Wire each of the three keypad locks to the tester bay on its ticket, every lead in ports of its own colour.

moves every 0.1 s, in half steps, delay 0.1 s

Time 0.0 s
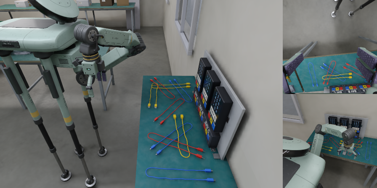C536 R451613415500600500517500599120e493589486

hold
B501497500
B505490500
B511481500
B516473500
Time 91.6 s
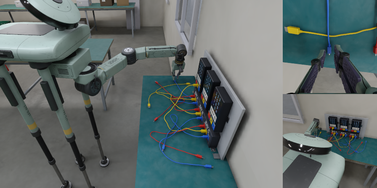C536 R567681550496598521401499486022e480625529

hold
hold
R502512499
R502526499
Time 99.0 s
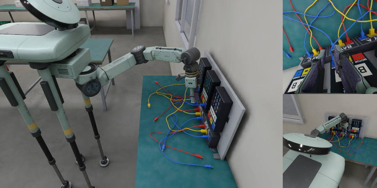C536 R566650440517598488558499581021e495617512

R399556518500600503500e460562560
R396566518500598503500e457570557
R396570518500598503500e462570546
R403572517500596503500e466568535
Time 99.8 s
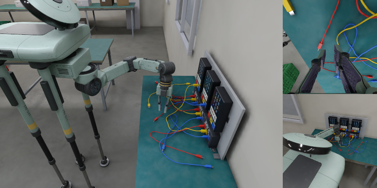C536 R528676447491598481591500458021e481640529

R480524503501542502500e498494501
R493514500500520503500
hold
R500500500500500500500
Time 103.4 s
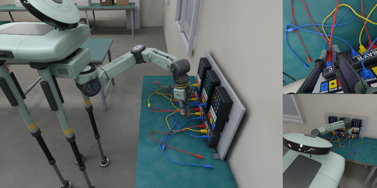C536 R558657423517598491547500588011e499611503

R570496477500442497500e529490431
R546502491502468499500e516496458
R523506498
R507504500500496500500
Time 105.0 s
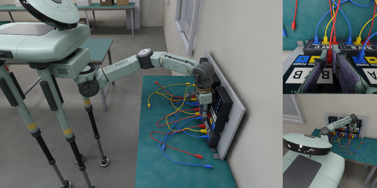C536 R580655417520598500503500600011e508609482

R498500501500500500500
R497498502e497492502
hold
hold
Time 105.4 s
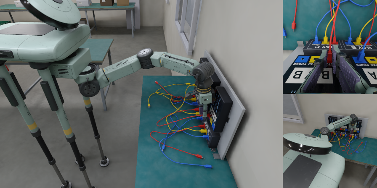C536 R580655417520598500503500600011e508609483

hold
R500500500
hold
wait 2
R498500501500500500510
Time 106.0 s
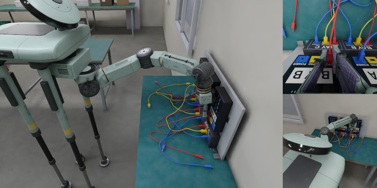C536 R580655417520598500503500600011e508609483

hold
R497500502
hold
hold
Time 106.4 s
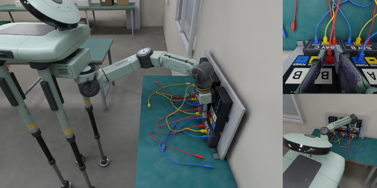C536 R580655417520598500503500600021e508609484

hold
R497496500
R489484498498504501500
R475474496498516501500
R451468492500542500500
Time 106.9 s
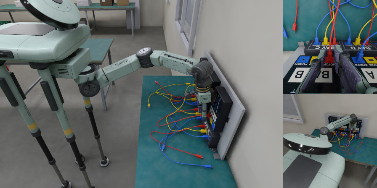C536 R578652416520598498507500600021e507608485

R431480484500568500500e484496542
R418504474500582500500e486512545
R412530466500588500500e493530540
R410550463500588500500e498546534
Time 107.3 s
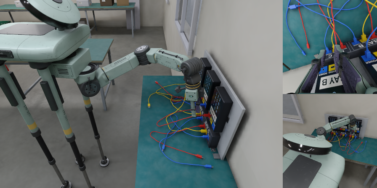C536 R564651413518598490550500587021e504608492

R410562460500588503500e502552526
R413566460500584503500e506554515
R414570459500584503500e509554506
R420572463498584501500e510558500
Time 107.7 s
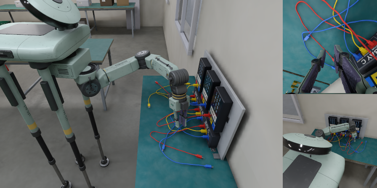C536 R544665404507598481594500535021e505620497

R426570465498582501500e511556494
R437562469498576501500e512550486
R453548478500562500500e511538482
R471534484500544500500e508524487
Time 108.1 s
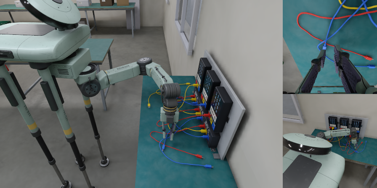C536 R531678397496598480598500482021e507630496

R485522494500526500500
R496510498
hold
hold
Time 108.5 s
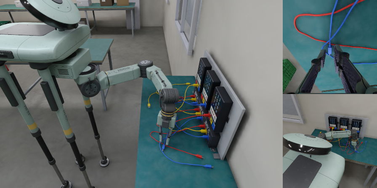C536 R529681396494598480596500471021e508632495

hold
R500500500
hold
R500510500
R500522500
R500532500
R500534500
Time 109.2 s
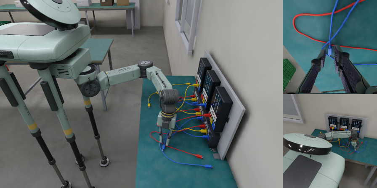C536 R529683396494598480596500471021e508633495

R498526501
R500516500500500500479
R500508500
hold
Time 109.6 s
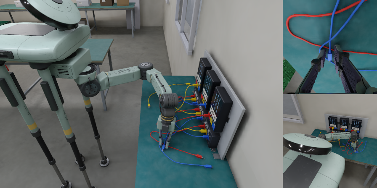C536 R529689397494598480596500471018e508637495

hold
hold
hold
hold
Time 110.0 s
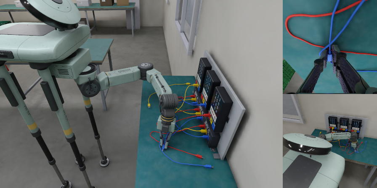C536 R529689396494598480596500471011e508637495

hold
hold
R500488500500498500500
R500470503500494500500
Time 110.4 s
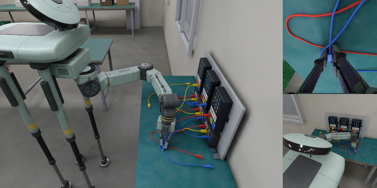C536 R529689397494598480596500471011e508637495

R506444518500474500500e492468516
R513424538498452501500e481450534
R525418564498436501500e468448554
R536424585498430501500e458454564
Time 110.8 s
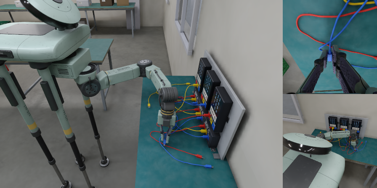C536 R531677401499598479600500494011e504628502

R547434600500430500500e453462565
R552446603500436500500e451466562
R559456609500438500500e450470557
R560462610500440500500e451474552
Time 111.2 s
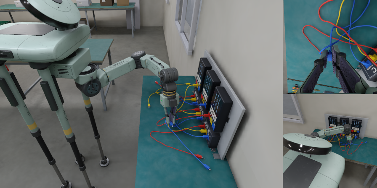C536 R540664422509598480591500542011e494621515

R563468611500440500500e455478544
R564470612502442499500e461478534
R565474611502442499500e466482528
R565478611500442497500e473484520
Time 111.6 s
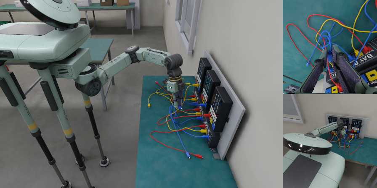C536 R553657445516597485566501575011e486617522

R566484608500440497500e478482514
R566488608502438499500e485480506
R562496596502440499500e494484499
R559502586502442499500e504492495
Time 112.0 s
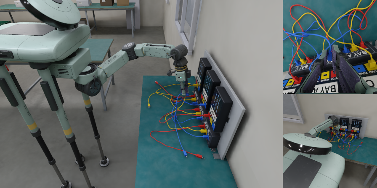C536 R565654465521597492533501594011e483614524

R547508560500460497500e508500494
R533512530502482499500e511504492
R517510510e508504494
R507504502502500499500e503500498
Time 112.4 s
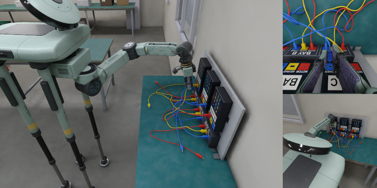C536 R575655478523597499504500600011e484614523

Re498498501
R500500500
hold
hold
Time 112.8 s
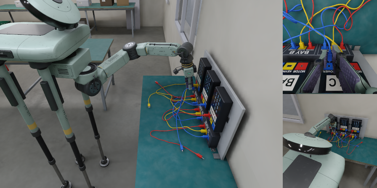C536 R576656478524597499504500600011e484614523

R500500497
hold
hold
hold
R512498499500496503500
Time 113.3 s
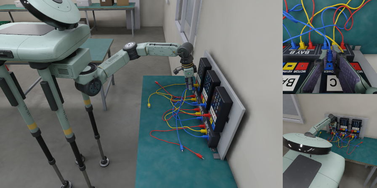C536 R576656478524597499504500600011e484614522

R522498496500494507500
R522498496
R516500498
R517500500
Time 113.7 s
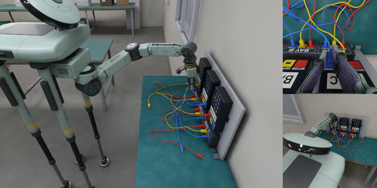C536 R580655477520598500502500600011e489614518

R523500500
R524502499500500497500
R526504498500500493500
R522504499
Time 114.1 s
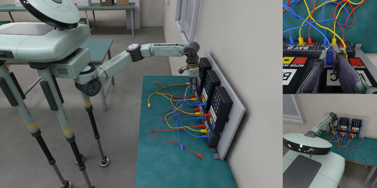C536 R582655477520598500502500600011e491614516

hold
R510502500499500496500
R504500499500498497500
R500500500499498498500
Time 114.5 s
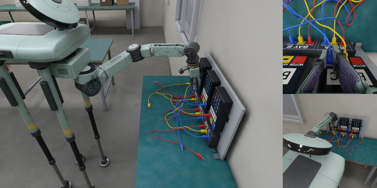C536 R583655477521598500502500600011e491614516

R497500500500500500500
hold
R497500500500500500500
hold
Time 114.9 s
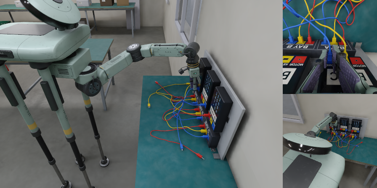C536 R583655477521598500501499600011e491614516

hold
R497500500500500503510
hold
R497500500
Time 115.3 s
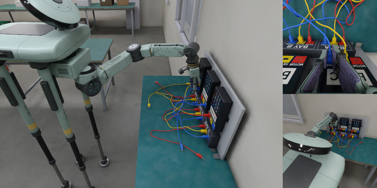C536 R583655477521598500501500600012e490614517

R500500500500500500500
hold
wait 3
R496492501500498500500e496490501
R485478504500494500500e485478506
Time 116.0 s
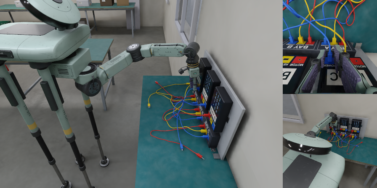C536 R582655477520598500501500600021e490614516

R469462518500476500500
R450454540500448500500
R435466566500424500500
R426488585500414500500e434472545
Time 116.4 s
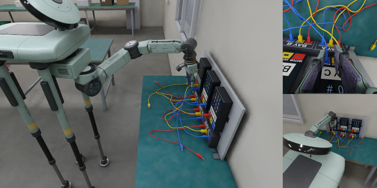C536 R575648483520598505477500597021e483608521

R424516599500412500500e429480548
R425534603501416502500e428490547
R426546605500420503500e434504545
R429554605500422503500e436512541
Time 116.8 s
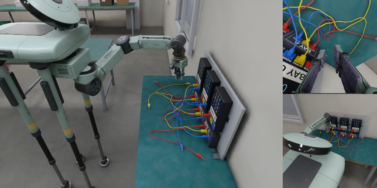C536 R559651502514598516426500567021e468605531

R432558603500424500500e438514537
R435562601500426500500e440518533
R436566598500424500500e444520529
R435570601501422502500e452524526
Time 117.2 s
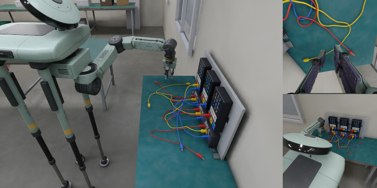C536 R545664524504598520402500518021e455609538

R443564590501422502500e463524520
R448562584500422500500e472524516
R461550562500436500500
R474534539500456500500
